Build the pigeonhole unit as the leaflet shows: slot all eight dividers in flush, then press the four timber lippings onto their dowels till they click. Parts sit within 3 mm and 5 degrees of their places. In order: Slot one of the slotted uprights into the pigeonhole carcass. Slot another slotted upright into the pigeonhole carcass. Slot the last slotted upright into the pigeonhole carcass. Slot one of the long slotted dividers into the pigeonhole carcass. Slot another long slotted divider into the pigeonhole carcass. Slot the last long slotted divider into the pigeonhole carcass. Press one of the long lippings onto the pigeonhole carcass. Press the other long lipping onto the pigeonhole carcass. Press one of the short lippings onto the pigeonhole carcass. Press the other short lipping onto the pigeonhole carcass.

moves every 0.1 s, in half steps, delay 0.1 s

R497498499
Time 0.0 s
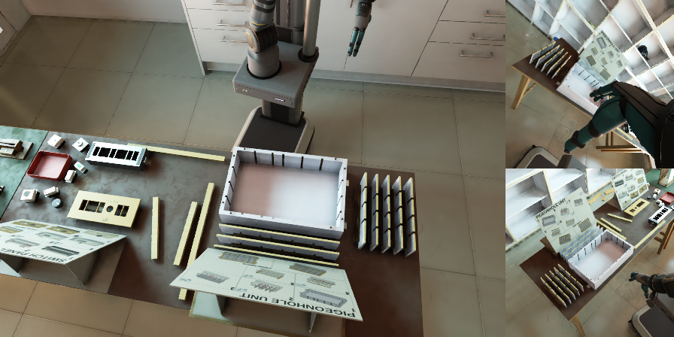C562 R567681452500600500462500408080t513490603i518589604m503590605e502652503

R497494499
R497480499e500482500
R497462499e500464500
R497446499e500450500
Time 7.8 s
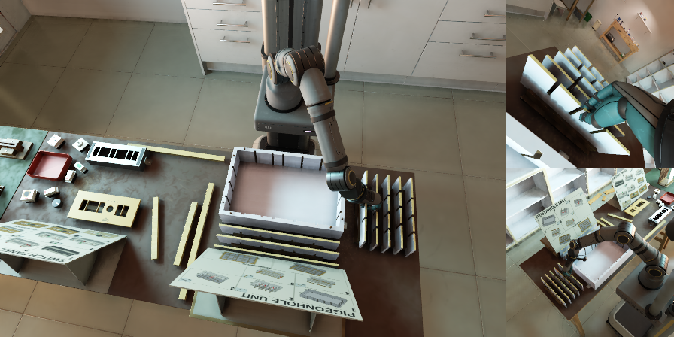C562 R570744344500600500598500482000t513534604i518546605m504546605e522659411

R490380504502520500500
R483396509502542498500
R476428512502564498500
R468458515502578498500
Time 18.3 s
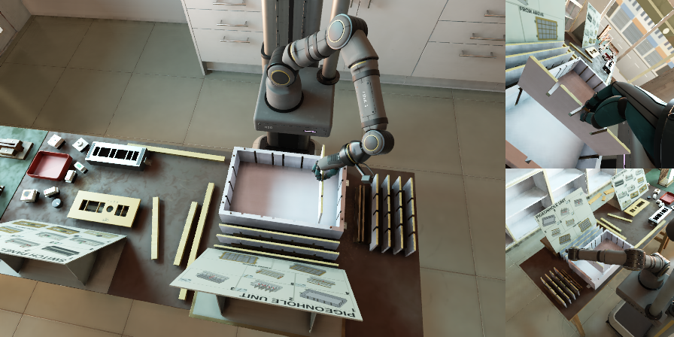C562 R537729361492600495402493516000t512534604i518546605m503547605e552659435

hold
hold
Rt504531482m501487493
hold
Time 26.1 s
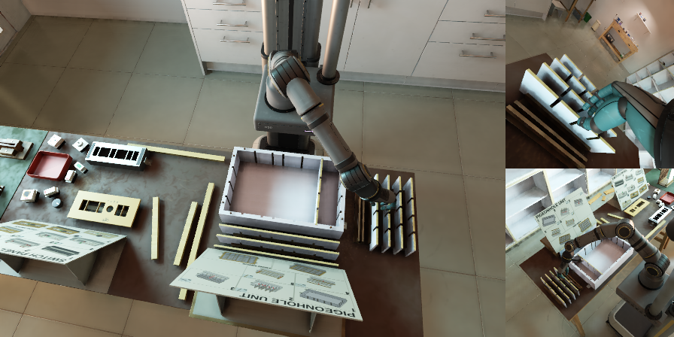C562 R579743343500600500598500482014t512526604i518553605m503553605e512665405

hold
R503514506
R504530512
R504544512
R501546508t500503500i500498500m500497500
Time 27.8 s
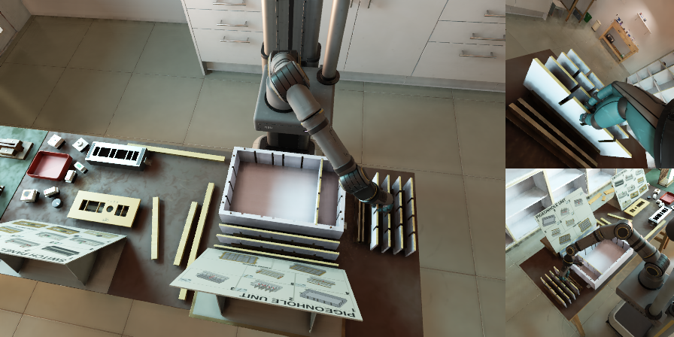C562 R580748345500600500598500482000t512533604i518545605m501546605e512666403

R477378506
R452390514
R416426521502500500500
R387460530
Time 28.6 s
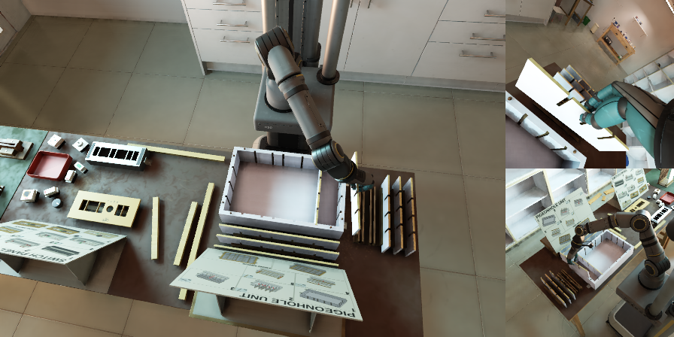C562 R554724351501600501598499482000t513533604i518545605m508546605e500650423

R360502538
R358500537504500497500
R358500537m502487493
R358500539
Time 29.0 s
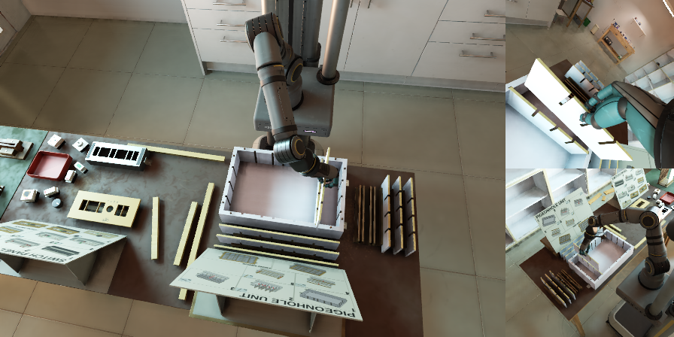C562 R531724358502600502598498482000t513533604i518546605m501545605e495647431

R360502538504500499500
R360502538
R360500536504500497500
R360500536
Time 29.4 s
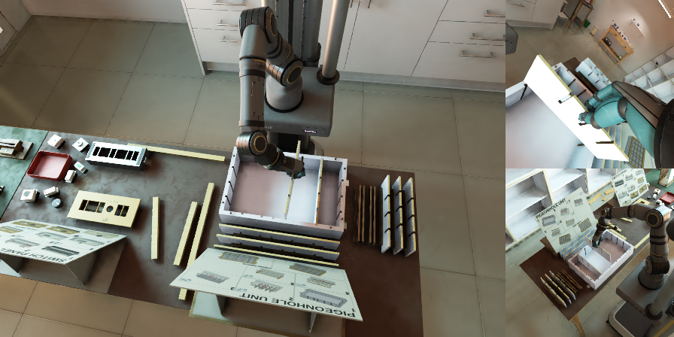C562 R508725364503600503598498481000t514533604i518545605m508545605e491647435

R360500538m497487492
R366504536502498500500
R391518529
R422530520502500500500m502489494
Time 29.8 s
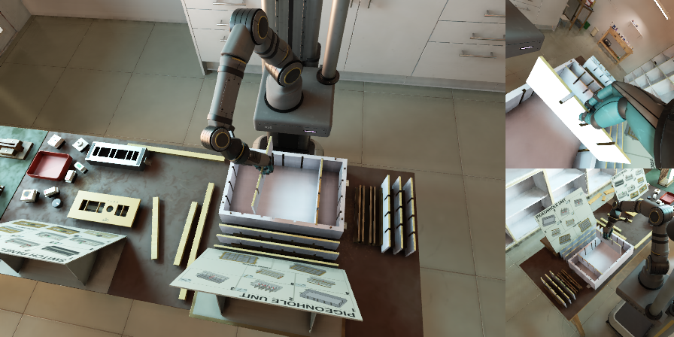C562 R485725370504600504598496482000t514533604i518546605m501545604e484649436

R457528513502500500500
hold
hold
hold
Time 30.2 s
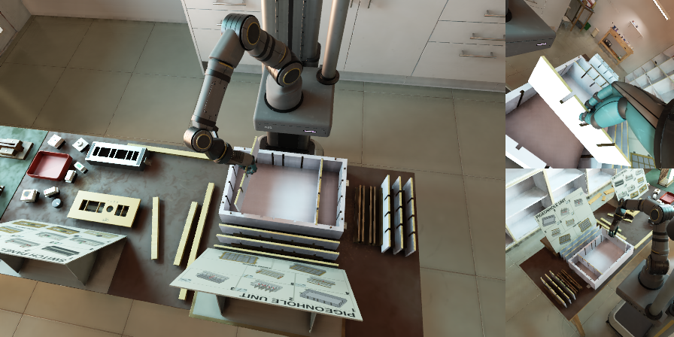C562 R478729372505600504598496482000t514534604i518546605m502545605e481651435

Rt504533481i498478488
hold
hold
hold
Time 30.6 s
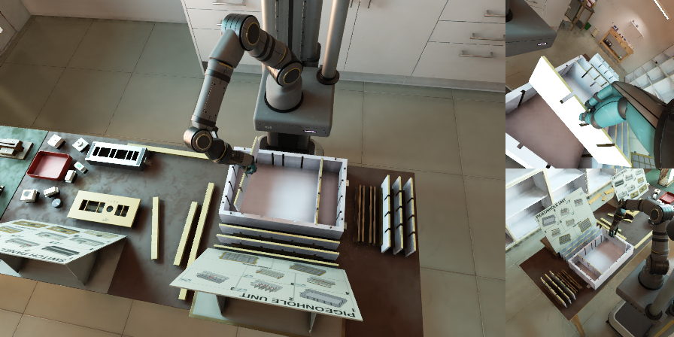C562 R478729372504600505598496482000t514534604i518546605m502545605e481651435

R502498498
hold
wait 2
R500500500500498500500t503533480m502488493
R500500500500496500500
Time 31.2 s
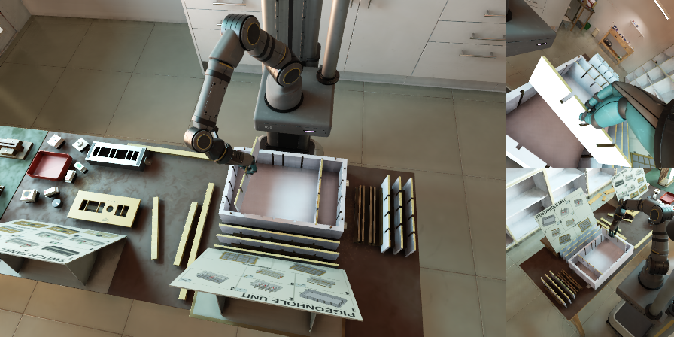C562 R478729372504600505598496482000t514534604i518546605m502545605e481651435

R500500498500492500500
R500500498498488500500
R500500498498486502500
R500500498498486502500t503533481i498477487
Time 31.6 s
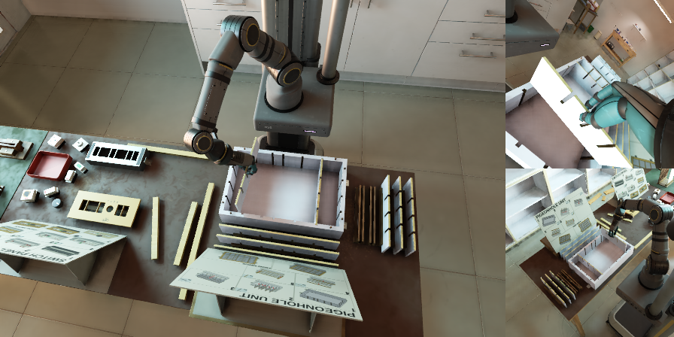C562 R478729372504600504599497488000t513534604i518546605m501545604e480652434

R500500498498488502500
R500500500498490500500
hold
hold
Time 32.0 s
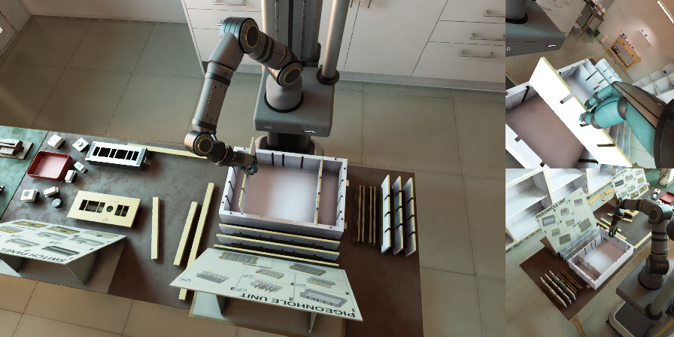C562 R478729371503600503600497494000t513533604i518546605m501545604e480652434

hold
Rt502533480m503487492
R498500498502500500500
R498502498
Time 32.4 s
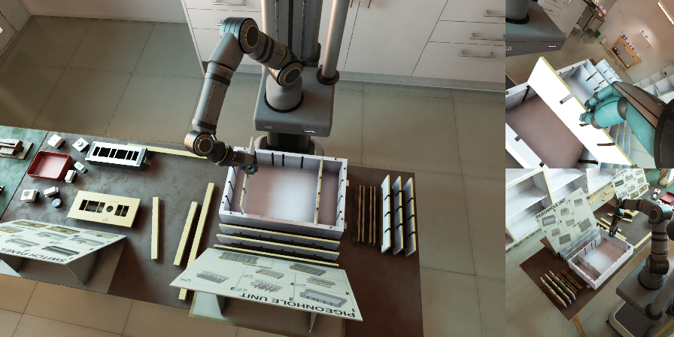C562 R478729371503600504600497494000t513533604i518546605m505545605e480652434

R498506498t502533481m500488493
R498508500502500500500
R500510500
R500512500m504486492
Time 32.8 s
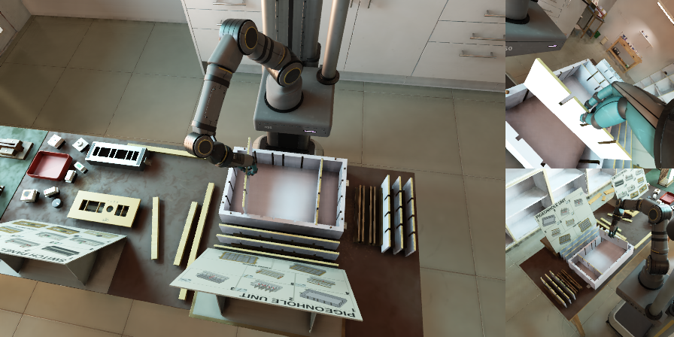C562 R478730371503600505600497494000t512533604i518545605m501545605e479653433

R500512500
R500512500
R500510500498500500500
R500510500496500501500
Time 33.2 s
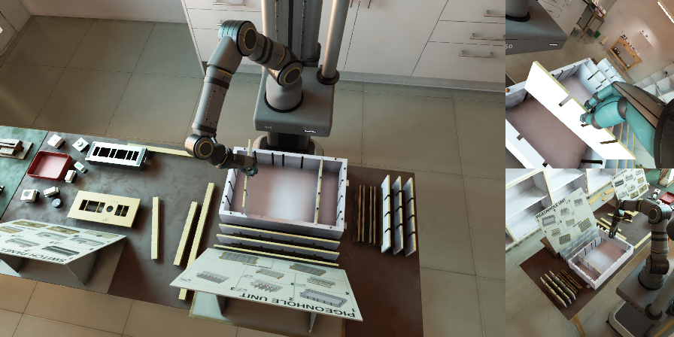C562 R478732371503600504600497494000t512533604i518545605m502545605e478654432

R500510500494500501500
R500510502494500501500
R501510504494500501500
R501510504
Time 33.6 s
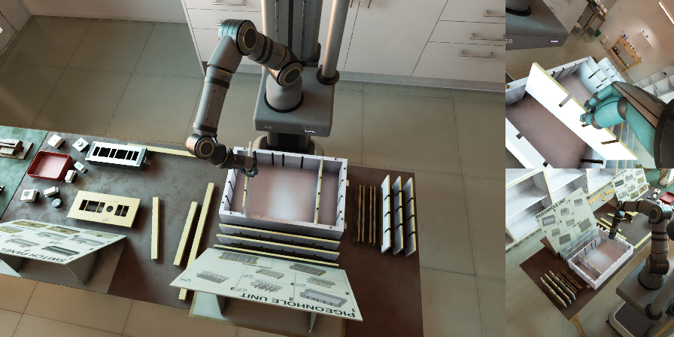C562 R478734372503600501600497494000t512533604i518545605m502545605e479653433

hold
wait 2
R500500500500500500500
hold
hold
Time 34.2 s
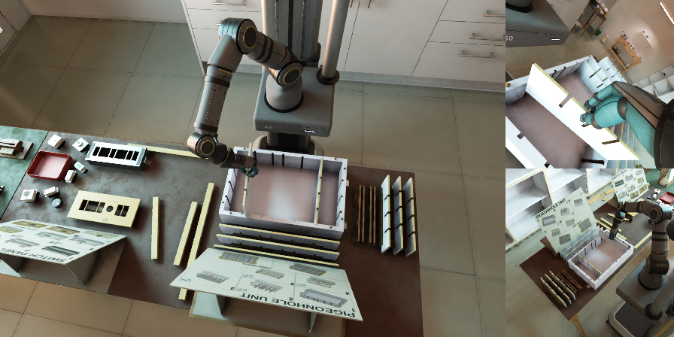C562 R478735372502600500600498494000t512533604i518545605m502545604e479653434

R498494498
R498486498504500499500
R497478496506500499500
R499472496508500499500
R499472496
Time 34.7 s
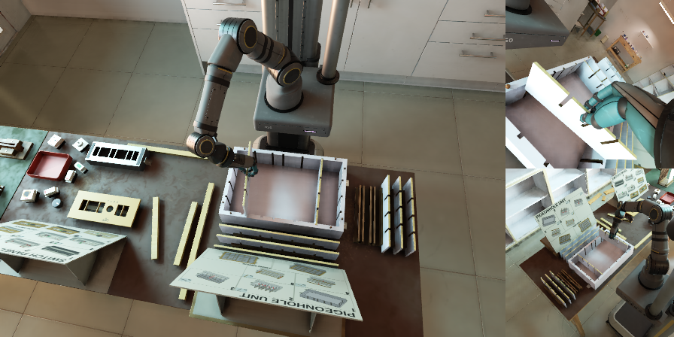C562 R478733372503600501600497494000t512533604i518545605m502545605e479653434

R499474496506500499500
R500482498i498478487m503485491
hold
hold
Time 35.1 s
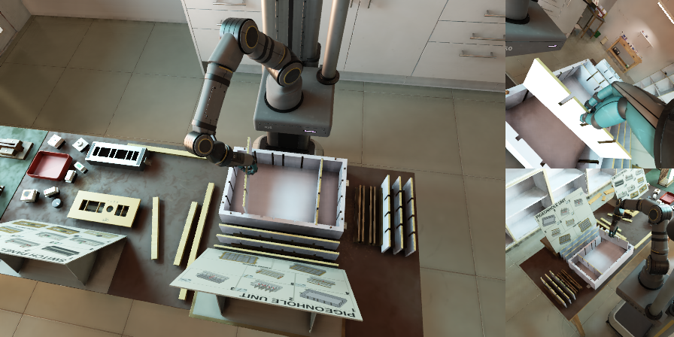C562 R478729371503600504600497494000t512533604i518545605m502545605e480653433

hold
hold
R500500500500502500500
R500500500500506500500
R500500500498508500500
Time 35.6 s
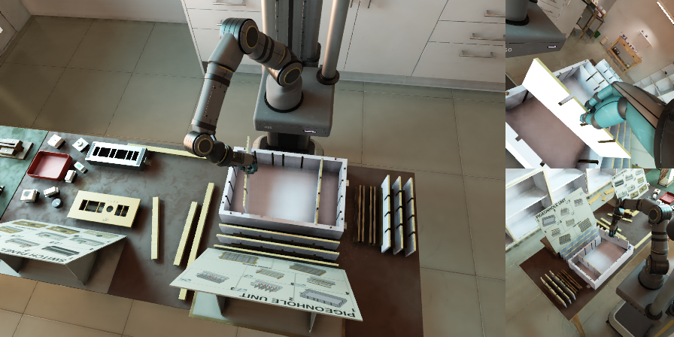C562 R478729371503600504600497493000t512533604i517545605m503546605e480652433

R500500500498510500500
R500500500498512500500
R500500502498512500500
R500500500498512502500
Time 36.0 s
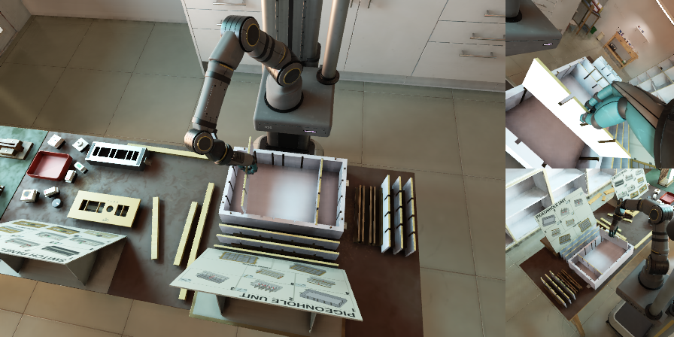C562 R478729372503600503599497487000t512533604i517545605m503546605e481651435

hold
R500500500500506500500
hold
hold
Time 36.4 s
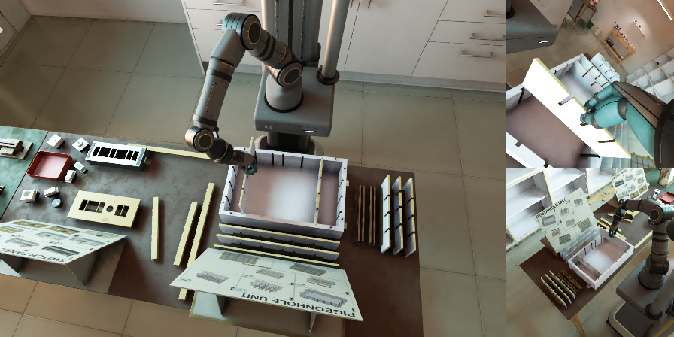C562 R478729372503600503598498483000t512533604i517545605m503546605e481651436

hold
R498500500
R498504500
R498510500
R500512500
R500512500
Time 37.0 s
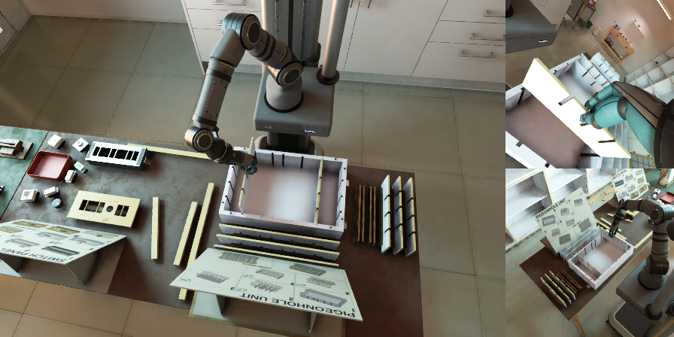C562 R478730372503600503598498483000t512533604i517545605m503546605e481651435

R500512500
R500512500498500500500
R500510500496500501500
R500510500494500501500
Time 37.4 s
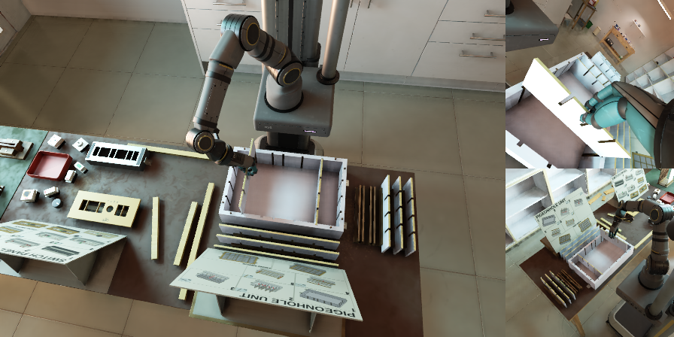C562 R478732372503600502598497483000t512533604i517545605m503546605e480651435

R500510500494500501500
R500510502494500501500
R501510504494500501500
R501508504
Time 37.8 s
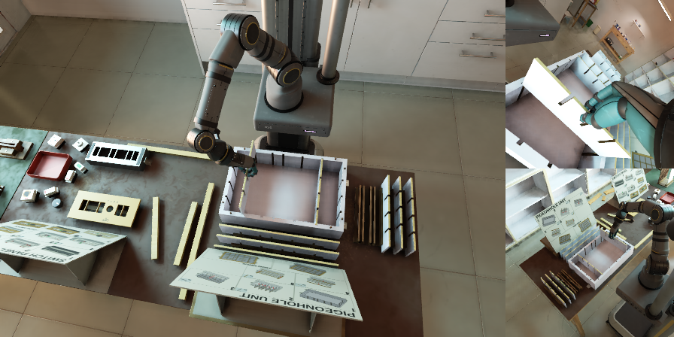C562 R478734372502600499598497483000t512533604i517545605m503546605e480651436

hold
hold
hold
R500500500
hold
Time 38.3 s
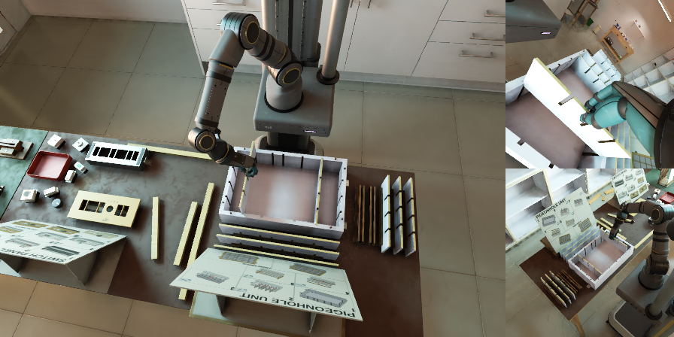C562 R478735372502600497598497483000t512533604i517545605m503546605e480651436

R500502500
R500516500
R500534500
R500550500
R500558500
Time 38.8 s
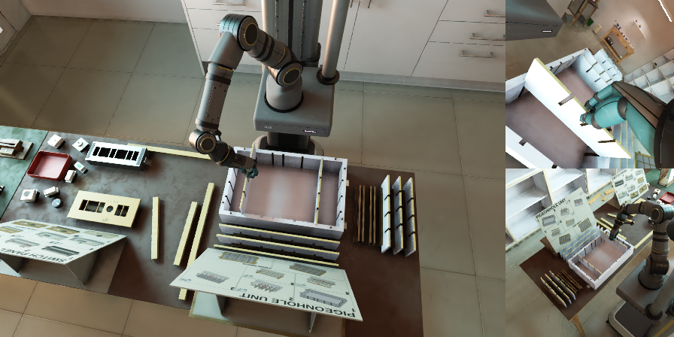C562 R478740372502600497598497483000t512533604i517545605m503546605e479653435

R500560500
R500558500
R500548500
R500536500
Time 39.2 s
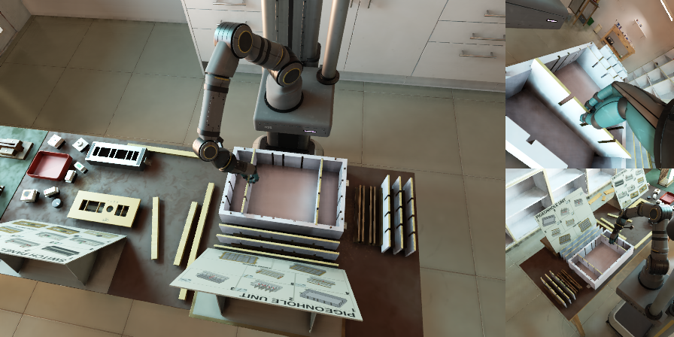C562 R478750372502600497598497483000t512533604i517545605m503546605e475656432

R500520500
hold
R500502500
hold
hold
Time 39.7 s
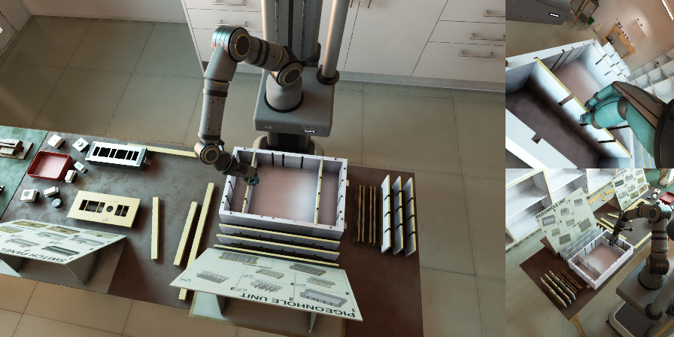C562 R478752372502600497598497483000t512533604i517545605m503546605e474657432

R500502500t501518493i499488495m501492496
R500504500t501500500i500499500m500499500
R500502500t500499500i500501500m500501500
Rt500499500i500502500m500502500
R500500500t500499500i500502500m500502500
R500494498t500498500i500503500m500503500
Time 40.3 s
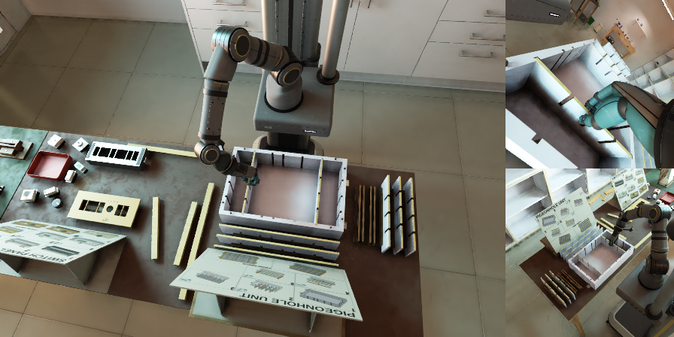C562 R478752372502600497598497483005t512530605i517548605m503548605e474657432

R500472498t500495500i500505500m500505500
R502448498t501496500
R519424495
R543416489m501501500
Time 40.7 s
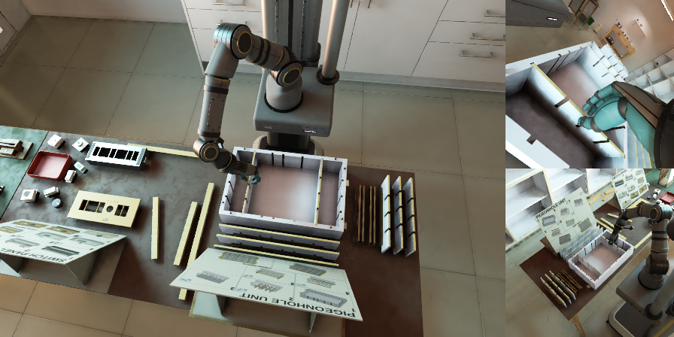C562 R479745372502600497598497483014t512526605i517552605m503553605e477654434

R575436478500500502500
R604464469
R624488464
R632498463
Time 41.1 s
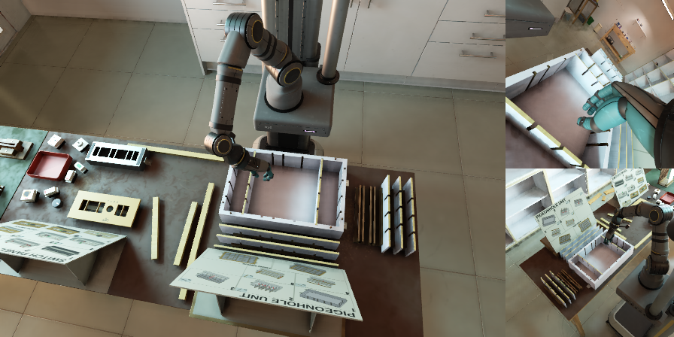C562 R491737369501600497598499483014t513526605i517553605m504553605e483650435

R634500463502500500500
R634500462502500502500
R634500462
R633500461
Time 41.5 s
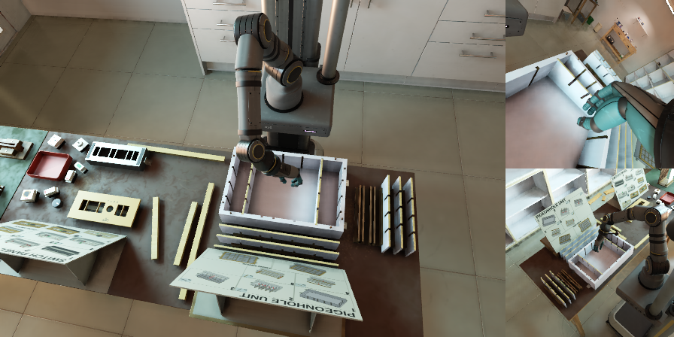C562 R516737362500600499599500483014t513526605i517553605m504553605e490649430

R633500461
R633498461
R632498463500500500500
R632498463
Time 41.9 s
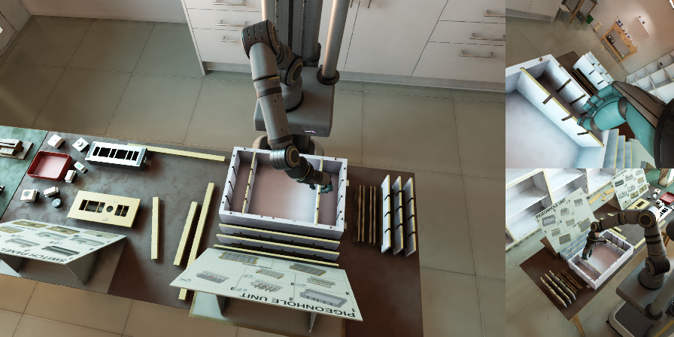C562 R539737355500600499599500483014t513526605i517553605m504553605e495651422

R632500463
R633500461
R633500461
R631500461
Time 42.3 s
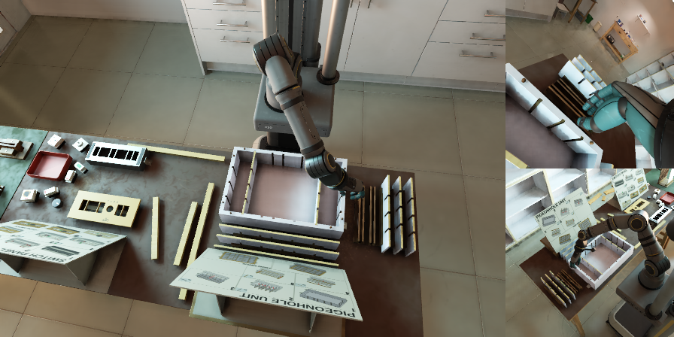C562 R562737349499600500599501483014t513526605i517553605m504553605e504656413

R631500461500502498500
R626504464
R602520469
R572534478
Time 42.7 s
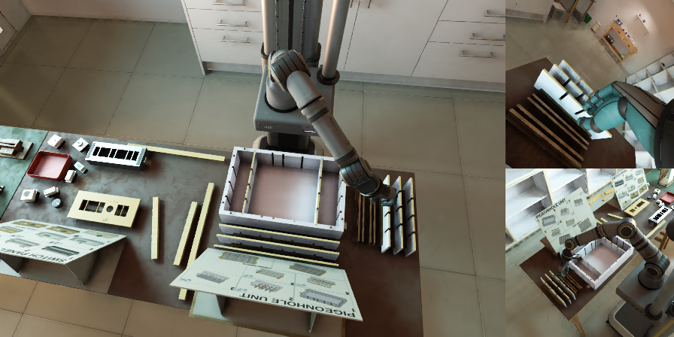C562 R583738343500600501598500482014t513526605i517553605m504553605e515664405

R537532488498500500500
hold
hold
hold
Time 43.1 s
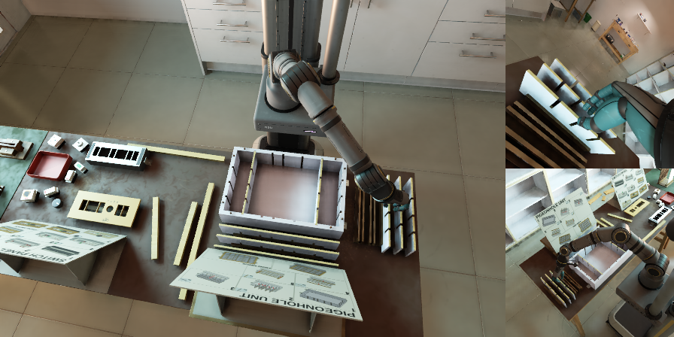C562 R588743342500600500598500482014t513526605i517553605m504553605e519668403

hold
hold
hold
R496496499
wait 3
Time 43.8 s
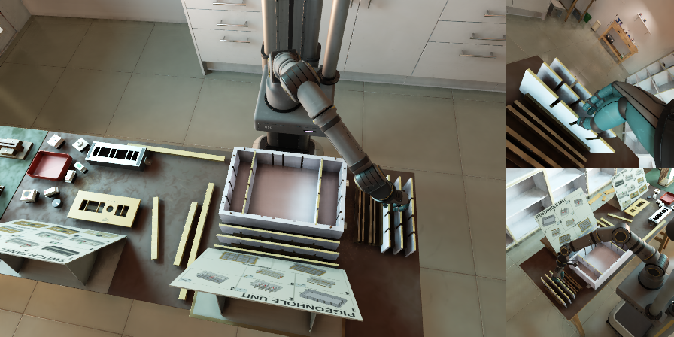C562 R588742342500600500598500482014t513526605i517553605m504553605e519667403

R499514506
R502532512
R502544512
R501546506t500504500i501498500m500497500
R498534502t500506500i501496500m500495500
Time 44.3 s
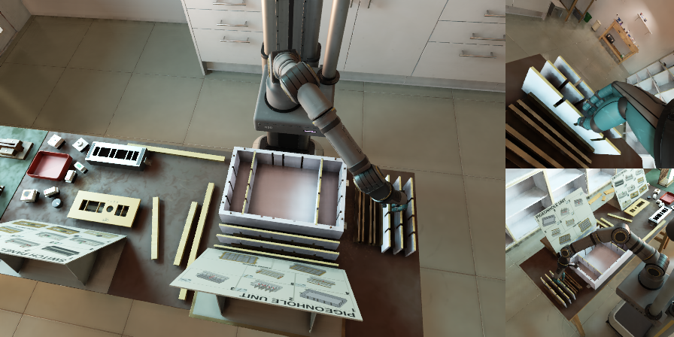C562 R588747343500600500598500482014t513526605i517553605m504553605e519669402

R498520500t500506500i500496500
R498508500t500506500i500495500m500495500
Rt500505500i500495500m500495500
R498504500t500500499i500497500m499500500
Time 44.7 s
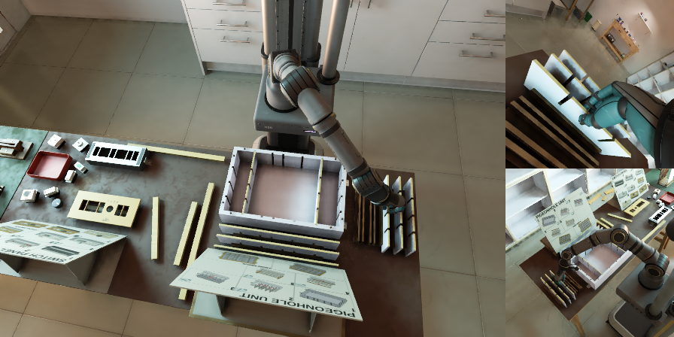C562 R588751343500600500598500482004t513532605i518549605m504548605e519670401

Rt501514494i499493497m500496497
Rt504528486i499485492m500491495
R498496500t505535478i498478487m501488493
R498476502t505534479i497479488
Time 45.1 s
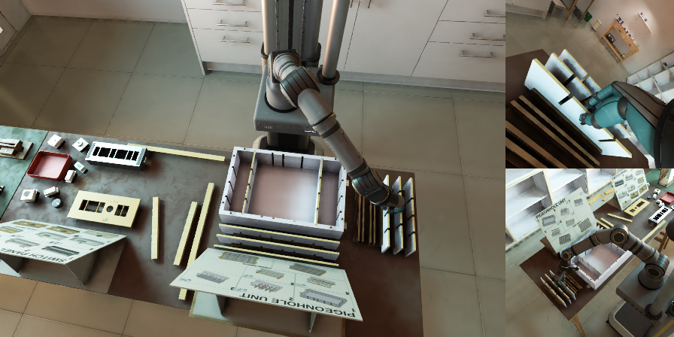C562 R588751343500600500598500482000t513534604i521546605m503547605e519671401

R498448502m501488494
R498414500t505533480
R496388499
R483378505
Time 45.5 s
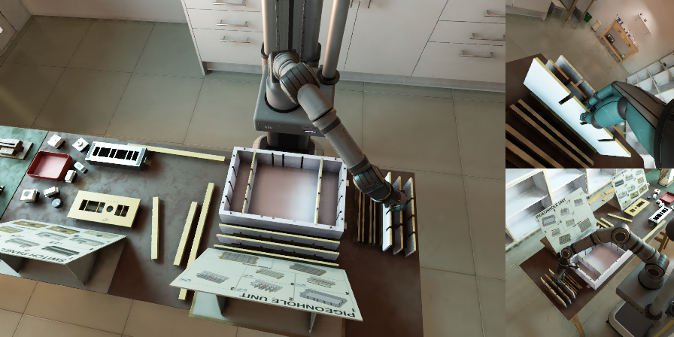C562 R588742343500600500598500482000t512534604i518547605m503547605e518666404

R463384510502502500500
R430418519
R399456528504500497500
R378484534
